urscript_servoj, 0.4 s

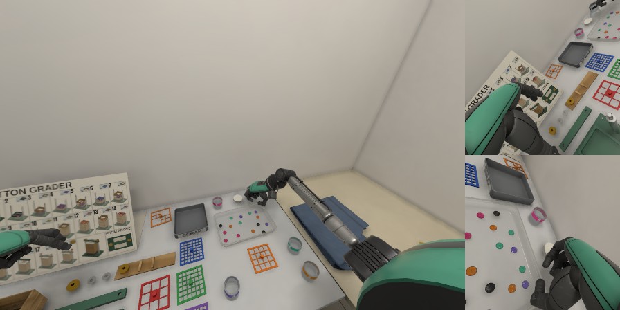R joints 26 38 -10 76 62 -66 -43, 548 -349 66, 2 -3 -100, 79 61 0, 11, tips 18 28 106, 17 65 107, 6 43 74, -10 40 66, -22 39 60. L joints 114 92 -113 131 81 -52 12, 403 269 250, 1 0 -100, -87 49 -1, 96, tips 15 12 123, 24 -105 124, 6 -106 125, -10 -40 66, -22 -39 60. Torso joints 333. Base. Camera 106 -35 617, 80 -35 -48, -39 -92 2
servoj([0.4506, 0.6590, -0.1780, 1.3211, 1.0747, -1.1573, -0.7536]) # right
rq_move(225) # right
set_thumb([0.018, 0.028, 0.106]) # right
set_index([0.017, 0.065, 0.107]) # right
set_middle([0.006, 0.043, 0.074]) # right
set_ring([-0.010, 0.040, 0.066]) # right
set_little([-0.022, 0.039, 0.060]) # right
servoj([1.9915, 1.6101, -1.9778, 2.2796, 1.4074, -0.9162, 0.2085]) # left
rq_move(0) # left
set_thumb([0.015, 0.012, 0.123]) # left
set_index([0.024, -0.105, 0.124]) # left
set_middle([0.006, -0.106, 0.125]) # left
set_ring([-0.010, -0.040, 0.066]) # left
set_little([-0.022, -0.039, 0.060]) # left
set_torso([0.333])
set_base([0.000, 0.000, 0.0000])

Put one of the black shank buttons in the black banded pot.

servoj([0.0928, 0.7041, -0.1052, 1.6809, 0.8591, -0.9921, -0.4508]) # right
rq_move(224) # right
set_index([0.017, 0.065, 0.108]) # right
set_middle([0.006, 0.044, 0.074]) # right
servoj([1.9910, 1.6072, -1.9783, 2.2767, 1.4077, -0.9152, 0.2086]) # left
set_index([0.023, -0.106, 0.124]) # left
set_little([-0.021, -0.039, 0.060]) # left
set_base([0.000, 0.000, -0.0001])
